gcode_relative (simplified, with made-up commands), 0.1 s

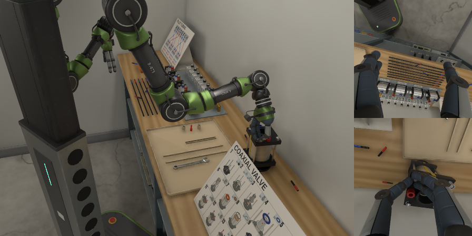R 451 -552 1045, 1 1 -100, 43 90 1, 0, tips 0 -9 146, 12 6 146, -12 8 147. L 414 321 1135, 0 0 -100, 42 91 0, 126, tips 0 75 145, 12 -74 147, -12 -74 147. Base. Camera -518 -900 1780, 65 52 -55, 63 -78 1

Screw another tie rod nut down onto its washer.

T1 G91 G1 X1.5 Y-0.5 Z7.2 A0.3 B-0.2 C12.0 S4.8
T1 M100 (index) 0.0 2.3 0.7
T2 G91 G1 X0.3 Y-0.6 Z0.1
